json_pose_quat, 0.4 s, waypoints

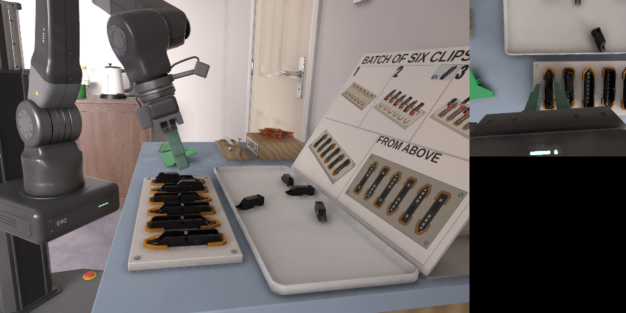R 521 -69 54, 24 22 -95, 67 -74 0, 24. Camera 867 -558 214, -42 87 -24, 89 44 4
{"arm": {"position": [0.521, -0.069, 0.054], "rotation": [0.058, -0.920, -0.356, -0.153], "gripper": 0.024}}

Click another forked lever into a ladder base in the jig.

{"arm": {"position": [0.582, -0.023, 0.062], "rotation": [0.060, -0.806, -0.582, -0.086]}}
